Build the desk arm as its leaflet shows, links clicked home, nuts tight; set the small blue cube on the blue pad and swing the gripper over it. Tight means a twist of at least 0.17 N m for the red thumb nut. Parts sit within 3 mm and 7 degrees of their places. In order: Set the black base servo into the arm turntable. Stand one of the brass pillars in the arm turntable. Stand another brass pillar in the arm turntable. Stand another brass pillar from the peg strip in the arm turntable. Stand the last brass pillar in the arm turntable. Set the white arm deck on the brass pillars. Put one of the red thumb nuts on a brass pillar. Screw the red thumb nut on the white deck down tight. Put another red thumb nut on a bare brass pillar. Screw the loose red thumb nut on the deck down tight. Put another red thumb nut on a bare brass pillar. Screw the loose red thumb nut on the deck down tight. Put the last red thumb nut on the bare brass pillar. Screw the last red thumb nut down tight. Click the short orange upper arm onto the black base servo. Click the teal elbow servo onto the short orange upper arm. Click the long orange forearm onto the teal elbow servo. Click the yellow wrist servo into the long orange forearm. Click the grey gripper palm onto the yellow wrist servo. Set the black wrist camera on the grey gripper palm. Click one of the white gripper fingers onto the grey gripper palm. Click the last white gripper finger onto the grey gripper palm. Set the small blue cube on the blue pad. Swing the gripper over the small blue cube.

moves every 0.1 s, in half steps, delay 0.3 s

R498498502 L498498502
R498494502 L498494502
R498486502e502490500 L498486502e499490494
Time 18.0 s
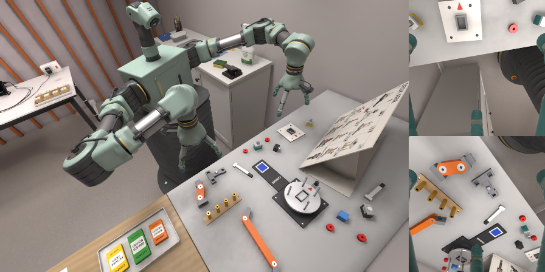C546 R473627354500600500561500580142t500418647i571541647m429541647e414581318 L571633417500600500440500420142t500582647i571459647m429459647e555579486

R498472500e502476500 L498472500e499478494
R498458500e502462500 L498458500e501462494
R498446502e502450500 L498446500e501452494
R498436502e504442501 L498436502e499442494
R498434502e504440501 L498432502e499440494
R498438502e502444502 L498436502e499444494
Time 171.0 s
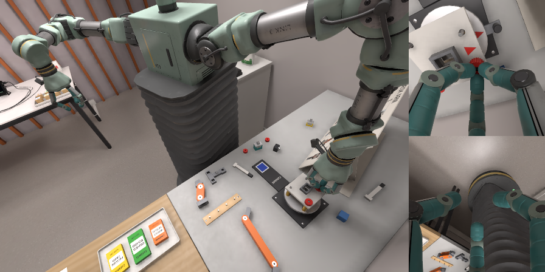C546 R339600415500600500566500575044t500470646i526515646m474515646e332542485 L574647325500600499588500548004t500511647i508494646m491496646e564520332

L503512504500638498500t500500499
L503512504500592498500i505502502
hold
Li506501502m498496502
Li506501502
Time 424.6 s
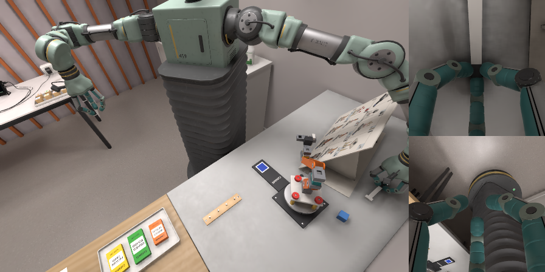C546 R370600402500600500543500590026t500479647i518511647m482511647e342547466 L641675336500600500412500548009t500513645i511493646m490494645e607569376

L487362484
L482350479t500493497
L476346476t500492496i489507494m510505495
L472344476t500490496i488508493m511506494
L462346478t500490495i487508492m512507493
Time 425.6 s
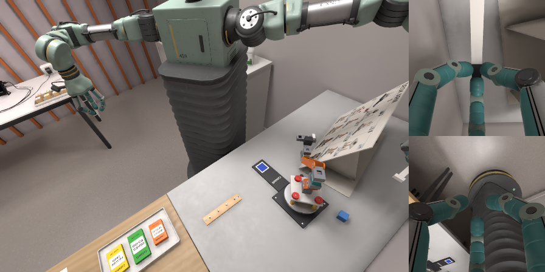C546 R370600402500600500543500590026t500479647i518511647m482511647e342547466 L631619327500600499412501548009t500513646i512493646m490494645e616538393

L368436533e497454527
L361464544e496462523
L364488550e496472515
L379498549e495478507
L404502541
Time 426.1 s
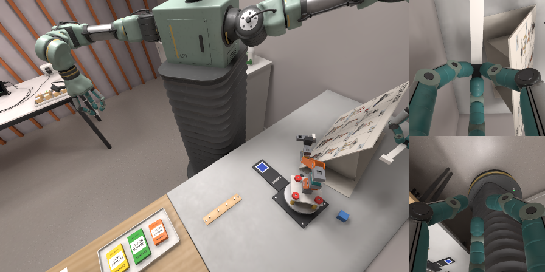C546 R370600402500600500543500590026t500479647i518511647m482511647e342547466 L607600330501600499413501548009t500513646i512493645m490494645e615526399

L428502531
L458500517
Lt500494497i492507496m507504497
hold
Lm507504496
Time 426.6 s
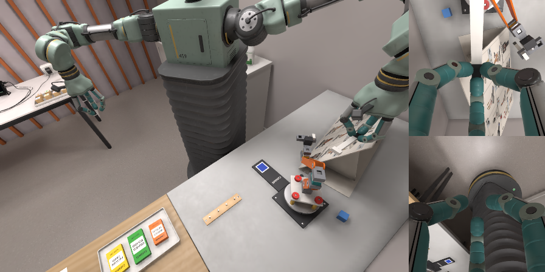C546 R370600402500600500543500590026t500479647i518511647m482511647e342547466 L586600337501600500413501548009t500513646i512493645m490494645e614522400

hold
hold
hold
B500500502
B500499508
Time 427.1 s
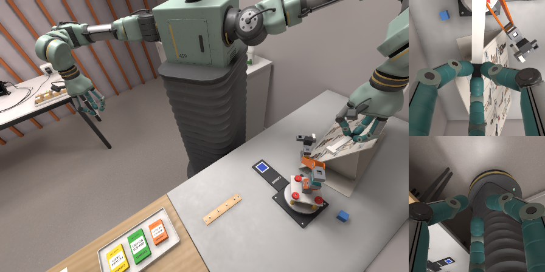C546 R370600402500600500543500590026t500479647i518511647m482511647e342547466 L586600337500600500412500548010t500514646i512494646m490494645e614522400

B500498517
B500498528
B500497538
B499496547
B499496554
B500495562
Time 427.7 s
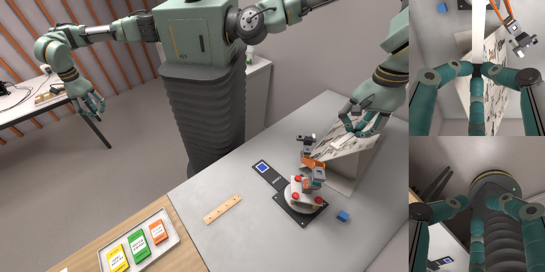C546 R372600395500600500538500592026t500479647i518511647m482511647e341547456 L592600344500600500410500543010t500514646i512494646m490494645e617522410

Li491506495m506504497 B500494569
B500494575
B500494579
B500493582
B499493584
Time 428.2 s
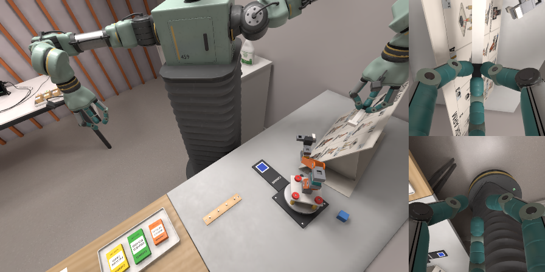C546 R386600374500600500517500598026t500479647i518511647m482511647e342547424 L612600370500600500403500523010t500514646i512494646m490494645e622522442

B499493585
B500493586
B500493585
B500493582
B499494578
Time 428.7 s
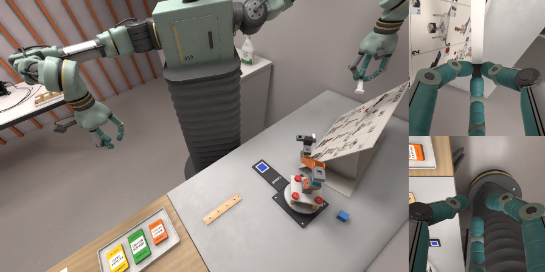C546 R411600349500600500488500599026t500479647i518511647m482511647e355547384 L628600412500600500400500493010t500514646i512493646m489494646e616522484

B500494573
B500494568
B500495561
B499496554
B499496545
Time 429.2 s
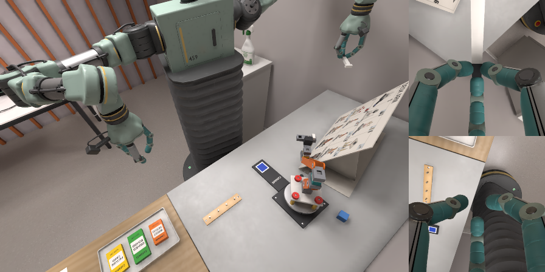C546 R441600334500600500460500592026t500479647i518511647m482511647e377547352 L632600455500600500406500465010t500514646i512493646m489494646e601522520

B500497536
B500498526
B500499517
hold
hold
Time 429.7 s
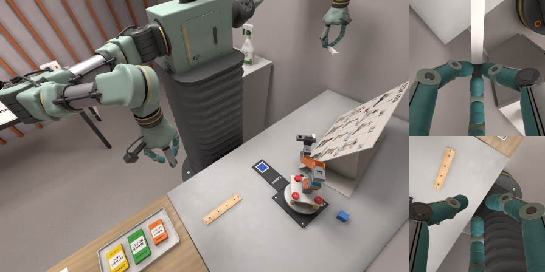C546 R461600329500600500445500584026t500479647i518511647m482511647e392547338 L628600481500600500413500450010t500514646i512493646m489494646e588522538

hold
R517494503506504497500t500498500i502501500m498501500 L487498482498502500500 B500500500
R539490505513508494500 L477498461494506503500
R573486510522514488500t500498500 L461498430490510504500
R595482512528520485500m499500500 L451498407489514506500
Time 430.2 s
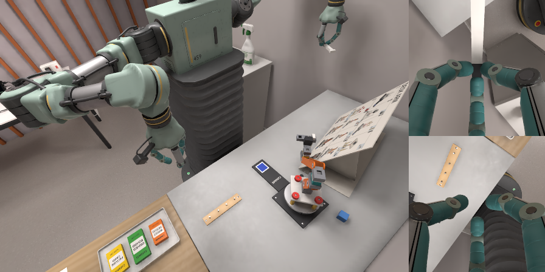C546 R463600329500600500444500583026t500479647i518511647m482511647e394547337 L627600484500600500414500448010t500514646i512493646m489494646e587522539

R618478514535524482500 L441500384487516506500e552556461
R629476516539526481500 L436500375485518509500e563580451
R622478515540524483500 L437500383485516507500e562600449
R608480516536522486500 L441498394487516506500
R600480515532520486500 L445498406487514506500e558678425
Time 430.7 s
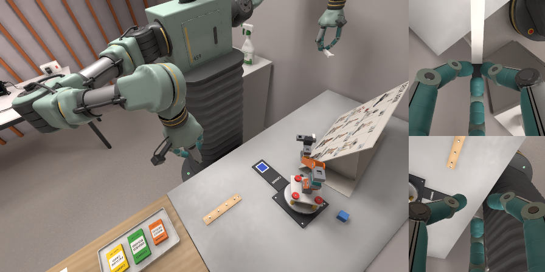C546 R482597331510598519454488588030t500477647i520512647m480512647e409550330 L619600465496600493410494456010t500514646i512493646m489494646e596531533

R606480516534520488500 L444500400487514506500e554696399
R616480516538522487500 L443500390485514505500t501492496i490507493m506505496e545662374
R629478516545522488500 L438498375484518503500t501491495i489508492m508506495e540600365
R633478518549522488500 L434498367482518503500t501493497i491507495m506505497e532558367
R637476517549522490500 L430496364483518505500m506504497e524544368
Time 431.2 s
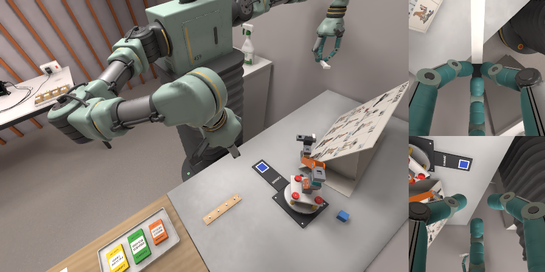C546 R507592336524588542467467588030t500477647i520512647m480511647e428555327 L606601441490598484407485468010t500514646i512493646m489494646e608564516

R635476519549522490500 L426498365481518505500t501491496i491507494m508505496e516538369
R625478519545520492500 L428498366480518503500t501490495i489508493m509505495e505542365
R611482519541516493500 L429498368480518503500t501489494i488509492m511506494
R588484515534512494500 L429498368480518503500t501489494
R565486511526510496500 L429498368480518503500e474550362
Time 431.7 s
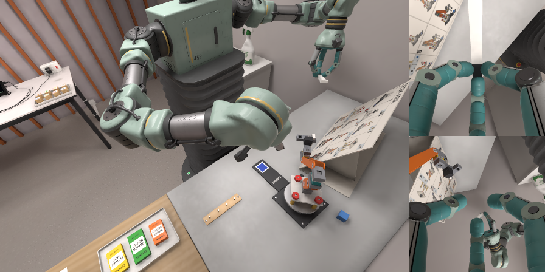C546 R538587340538566565477439576030t500477647i520512647m480511647e453562329 L593601412484595474404479483010t500514646i511494646m489495646e613574488

R536492506 L432500376482516503500t501489495e466550372
L438498389482514503500e463544389
R498496502 L452498413486510500500e465534413
L464496435488508500500
L477498463t501491495i490508493m508505495
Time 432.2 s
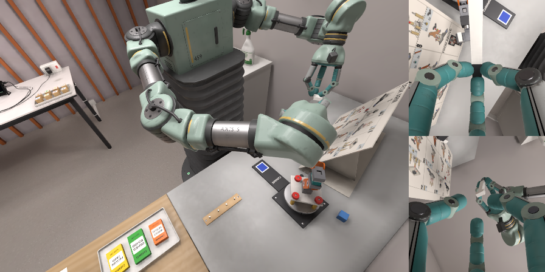C546 R554585343544550574481425563030t500477647i520512647m480511647e466565333 L579601383477590464403475499009t500513646i511494645m490495646e609583460

Lt501493496i492507495m505503497
hold
hold
hold
hold
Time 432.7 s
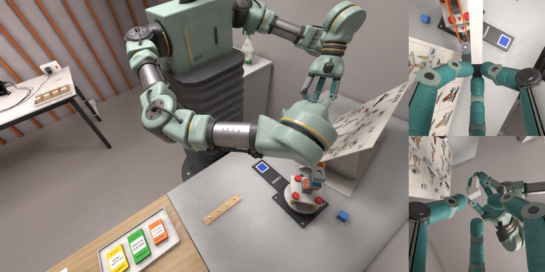C546 R554584343545550574481425563030t500477647i520512647m480511647e466565333 L573601371476588459403475505010t500514646i511494645m489495646e606586452

hold
L498496502
R494496503 L499496504
hold
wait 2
R509504517500496500500
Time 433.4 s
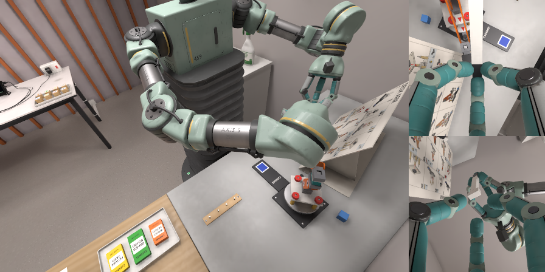C546 R554584343545550574481425563030t500477647i520512647m480511647e466565333 L573601372476588459403475505010t500514646i511494645m489495646e606586452

R521510529498490500500
R531518541498488500500 L498498502
R532520545
R526522544498496500500
R517520538t500505500i496498500m504498500
R506512525t500506500i495497500
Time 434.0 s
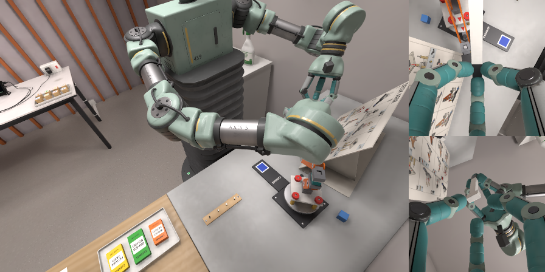C546 R558587347541551576478425563030t500477647i520512647m480511647e471565335 L573601372476588459403475505010t500514646i511494645m489495646e606586452

Rt500506500i495497500m504497500 Lt500492496i493508495m506503497
Rt500506500i495497500m505497500
Rt500506500i495497500
Rt500506500i495497500m505497500
Rt500506500i495497500m505497500
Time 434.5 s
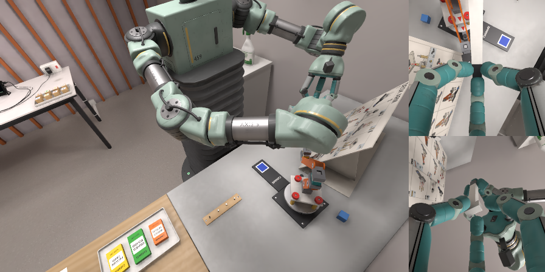C546 R561590353540552576477426563019t500483647i516509647m484509647e473568336 L573601372476588459403475505010t500514646i512494645m489495646e606587452

Rt500503498i497498498m503498498
Rt500506496i492495495m508496495
Rt500510494i487492492m512493492
Rt500511494i486492491m514492492
hold
Rm513492492
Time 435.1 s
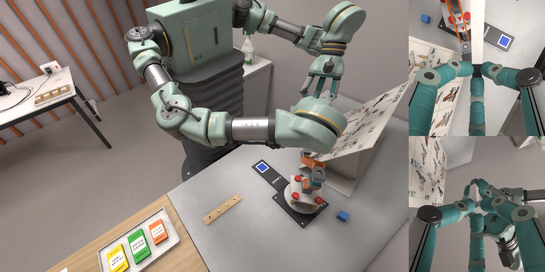C546 R561590353540552576477426563009t500489646i511506647m488507646e473568336 L573601372475588459403475505010t500514646i512494646m489495646e606587452

Rt500511494m514492492
Ri487492492
Ri486492492m514491491
Lt500494498i494506497m504502498
Lt500498499i498502499m501501499
Lt500501500i501500500m499500500
Lt500502500i502499500m498499500
Lt500503500i503499500m497498500
Lt500504499i503498499m496498500
Lm496497500
Lt500502500i502498500m496497500
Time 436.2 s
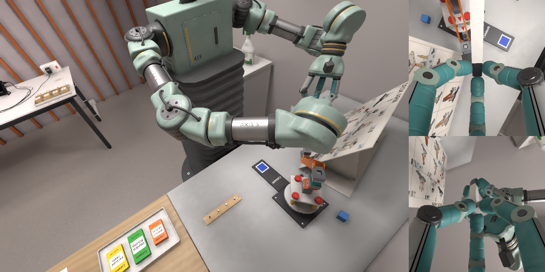C546 R561590353540552576477426563008t500489646i510506646m488507646e473568336 L573601372475588459403475505015t500517646i514493646m488494646e606587452

R499498504498498498500 L496494503t500501501i502498501m497498501
R502502510484488491500 L502476510t500501501m498498501
R507506519465476484500 L510458523
R511512529445460473500 L524448547505506493500
R514514536430446469500 L539452574510514486500e531440541
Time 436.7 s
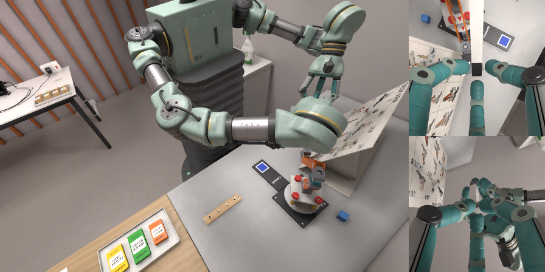C546 R562590353540553575475427564008t500489646i510506646m488507646e473568336 L573601372475588459403475505024t500520646i517490646m483490646e606586453

R517518540424434469500 L554474600518524477500e532440557
R519518541422428471500 L563498619525532469500t500501500
R519520539425422474500 L569518628531538466500
R517520540428418480500 L569524628533542468500e523440587
R517522540431414488500 L563524619534540472500e518442582
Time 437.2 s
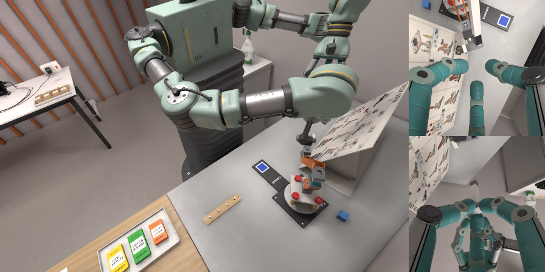C546 R565595359527578556435472571008t500489646i510506646m488507646e479558338 L582594388482594470402486514025t500521646i518490646m482490646e613574464

R517522540434412495500 L555520608530534476500
R517522540440410502500 L543514586525526481500
R517520538444412506500 L531510562520520486500
R513516530455424508500 L516504534
R510512523465442508500 L505500515
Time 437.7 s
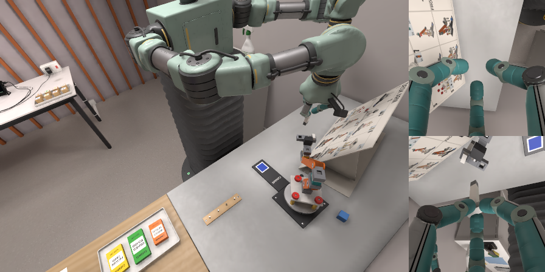C546 R569601367509597522402505521008t500489646i510506646m488507646e493546347 L596599414497600494408499539025t500521646i518490646m482490646e616563482

R504506511479466506500
R499502506
R496498503498496500500
hold
hold
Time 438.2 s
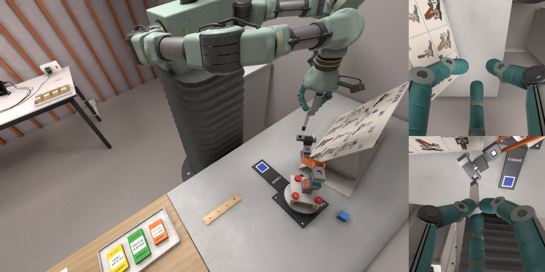C546 R571604371500600500402500480008t500489646i510506646m488507646e502540356 L599600419500600500410500544025t500521646i518490646m482490646e616561484

R497514505
R497530505500498500500
R499540506 L498498500
R499536504
R498524502
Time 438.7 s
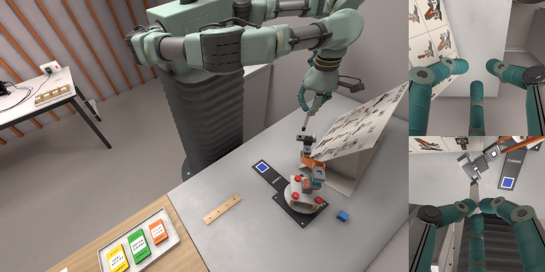C546 R571606371500600500402500479008t500489646i510506646m488507646e502541357 L599600419500600500410500544025t500521646i518490646m482490646e616561484

hold
hold
hold
R495502505496494501500
R491504508494490501500
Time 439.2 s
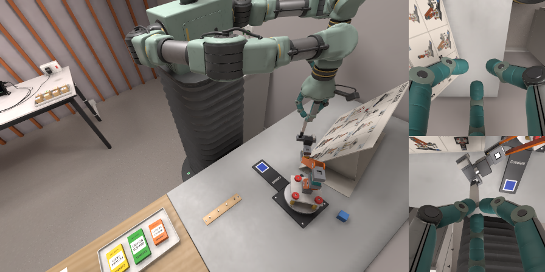C546 R572612371500600500402500479008t500489646i510506646m488507646e503545357 L599600419500600500410500544025t500521646i518490646m482490646e616561484

R493508507
R495506505
R496510503500498498500
R496514501
R494528501
R496542501i487492492m513490491
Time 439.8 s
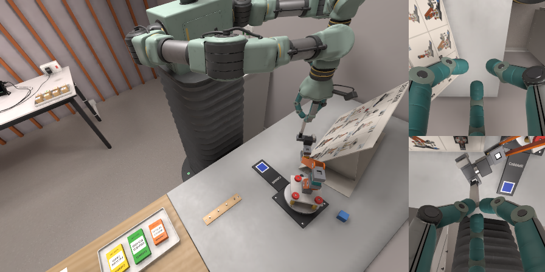C546 R571613372499600497403499474008t500489646i510506646m488507646e503545357 L599600419500600500410500544025t500521646i518490646m482490646e616561484

R496552501
R496554501
R496554501
R496554503
R496554501
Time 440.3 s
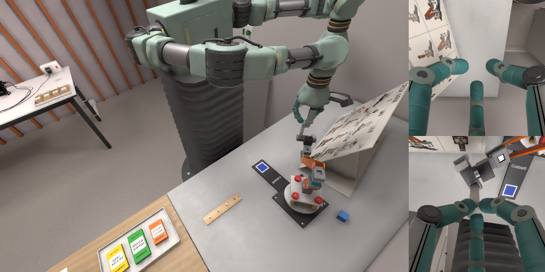C546 R571622372500600497403499474008t500489646i510506646m488506646e503551357 L599600419500600500410500544025t500521646i518490646m482490646e616561484

R496552501
R496540501
R496528503500500500500
hold
hold
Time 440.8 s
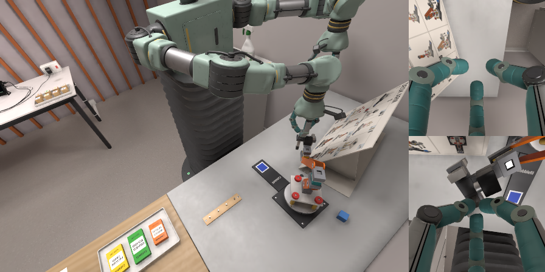C546 R571634372500600497403499474008t500489646i510506646m488506646e504559358 L599600419500600500410500544025t500521646i518490646m482490646e616561484

hold
hold
R497514505t499515492i483490489m517489489
R497524505t499524485i472483478m528482478
R495532505t499530478i465479467m534479467
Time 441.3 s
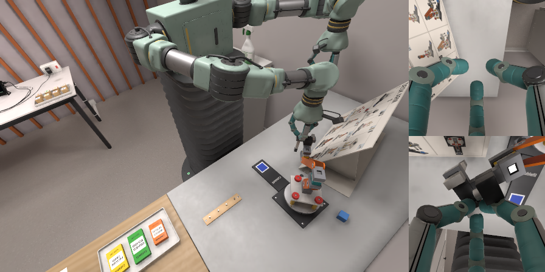C546 R571636372500600497403499474008t500489646i510506646m489506646e504560358 L599600419500600500410500544025t500521646i518490646m482490646e616561484

R495536505t499529478m534478467
Ri465480467m535479468
R495526507
R495506507t500528480
R495488507
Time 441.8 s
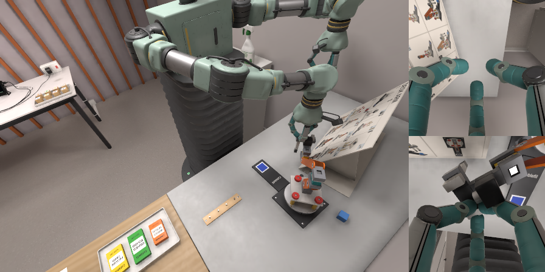C546 R571638371501600497403500474005t500491644i509506644m490508644e504561359 L599600419500600500410500544025t500521646i518490646m482490646e616561484

R495482507
R495482507
hold
hold
hold
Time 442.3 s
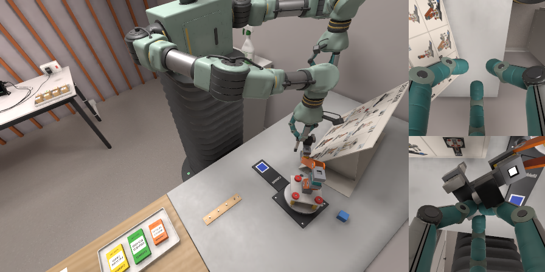C546 R571636371500600497403499474005t500492644i508506644m491508645e504560358 L599600418500600500410500544025t500521646i518490646m482490646e616561484

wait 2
R497490507t500522486i473483478m527482478
Rt500508496i490494494m510493494
Rt500499500i500501500m499500500
Rt500498500i501501500m499501500
Rt500497499i502501499m498501499
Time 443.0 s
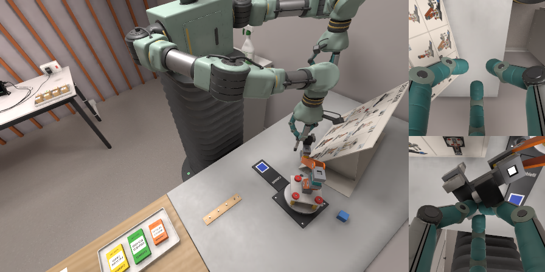C546 R571636372500600497403499474006t500491645i509506645m491508645e504559358 L599600419500600500410500544025t500521646i518490646m482490646e616561484

Rt500497499i502501499m497501499
hold
Ri500500499m499500500
R496494501
R496476501
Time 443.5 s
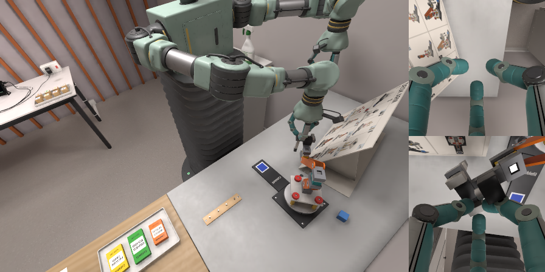C546 R571635372500600497403499474015t500487645i513509646m487510645e504559358 L599600419500600500410500544025t500521646i518490646m482490646e616561484

R495456505
R489440516t500498501i501500501m499500501e499470496
R477442532t500496501i502501501m498500501e492470491
R461468553t500496501i503501501m497500501e492486489
R451498569t500497501e490504490
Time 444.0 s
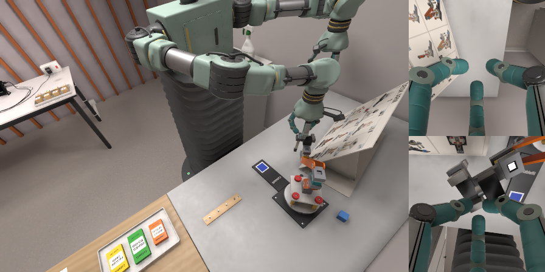C546 R571631373500600497403499474015t500486645i513509645m487510645e504555357 L599600419500600500410500544025t500521646i518490646m482490646e616561484

R451516567i502500501
R461518553
R475508531
R488504514t500499500
hold
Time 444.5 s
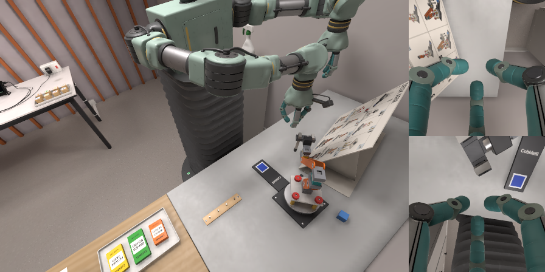C546 R563627384500600497403500474022t500481646i516510646m484510646e501555354 L599600419500600500410500544025t500521646i518490646m482490646e616561484

hold
hold
hold
hold
B500500503
B501501511
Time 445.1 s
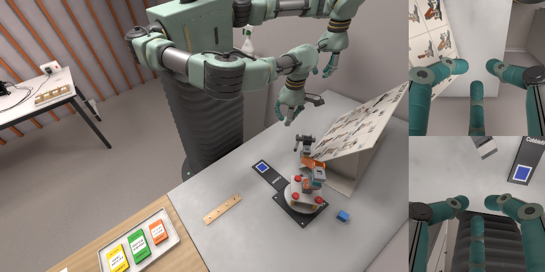C546 R561628387500600497403499474023t500480646i517510647m484510646e501555354 L599600419500600500410500544025t500521646i518490646m482490646e616561484

B501502522
B502503534
B503503545
B504504555
B504505564
B504506571
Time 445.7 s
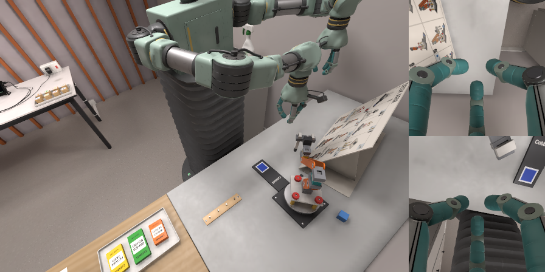C546 R567628393500600498406499467023t500480646i517510647m484510646e512555357 L602600428500600500407500537025t500521646i518490646m482490646e614561497

B504506577
B504506581
B504506583
B505506583
B505506581
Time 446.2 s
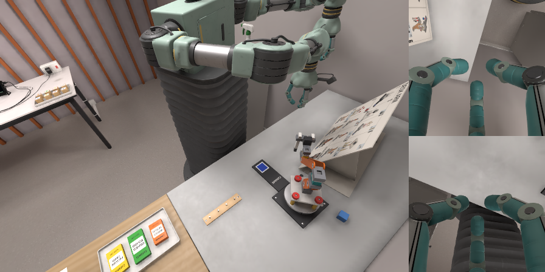C546 R583629418501600498417499445023t500480646i517510647m484510646e539555370 L609600460500600500401500513025t500521646i518490646m482490646e603561531

B505506577
B504506572
R496496499 L496496499 B504505565
B503505557
B503504547
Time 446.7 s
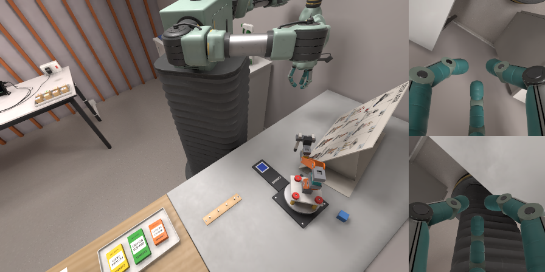C546 R594628450501600498436499423023t500480646i517510647m484510646e565555392 L607600498500600500401500485025t500521646i518490646m482490646e581561564

B502503536
B501501524
B500501512
hold
hold
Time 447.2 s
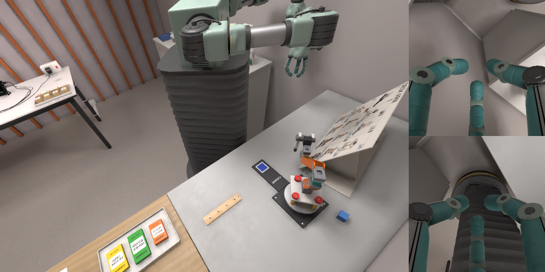C546 R595628472502600498450499413023t500480646i517510647m484510646e576555406 L600600521500600499405500468025t500521646i518490646m482490646e565561579

hold
hold
R496490478500502500500t500494500i506503500m493503500
R494480454500506500500t500489500i510506500m489505500
R494468418500510500500
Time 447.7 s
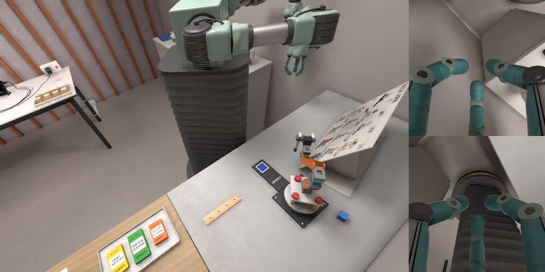C546 R595628473502600498451499413023t500480646i517510647m484510646e576555407 L599600522500600500406500466025t500521646i518490646m482490646e564561580

R492460394502514500500
R490452372502516500500
R488446360500518500500
R489444354500520500500
R489444354500520502500
